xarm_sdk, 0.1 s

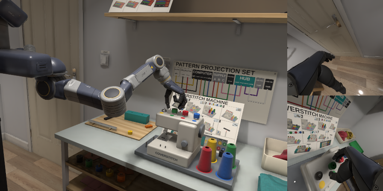R 389 -680 264, 0 0 -100, 38 -92 0, 40, tips 14 19 124, 24 75 126, 6 74 125, -10 39 64, -22 39 58. L 488 269 251, 0 0 -100, -86 -50 0, 96, tips 15 12 123, 21 -106 124, 4 -106 125, -13 -107 122, -28 -104 102. Base. Camera -634 -875 579, 91 32 -25, 35 -94 6
right.set_servo_cartesian([389.5, -679.9, 263.6, 179.8, 0.0, 22.4])
right.set_gripper_position(354)
right.move_thumb(14.2, 19.2, 123.9)
right.move_index(23.7, 74.5, 125.6)
right.move_middle(6.5, 73.9, 125.1)
right.move_ring(-10.0, 39.3, 64.4)
right.move_little(-21.7, 39.2, 58.1)
left.set_servo_cartesian([488.2, 269.4, 251.4, -180.0, 0.0, -59.9])
left.set_gripper_position(850)
left.move_thumb(15.1, 12.0, 123.1)
left.move_index(21.1, -105.7, 124.2)
left.move_middle(4.0, -106.2, 125.3)
left.move_ring(-12.6, -106.9, 121.5)
left.move_little(-28.2, -104.4, 102.2)
base.move(0.0, 0.0, 0.0)

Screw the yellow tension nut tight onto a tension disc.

right.set_servo_cartesian([395.5, -665.2, 272.0, 179.9, 0.1, 24.4])
right.set_gripper_position(357)
right.move_thumb(14.4, 18.9, 123.9)
right.move_index(23.7, 74.0, 125.6)
right.move_middle(6.9, 74.4, 125.1)
right.move_ring(-10.0, 39.7, 65.1)
right.move_little(-21.6, 39.2, 59.3)
left.set_servo_cartesian([488.1, 269.5, 251.5, -179.9, 0.0, -59.9])
base.move(0.1, 0.0, 0.0)
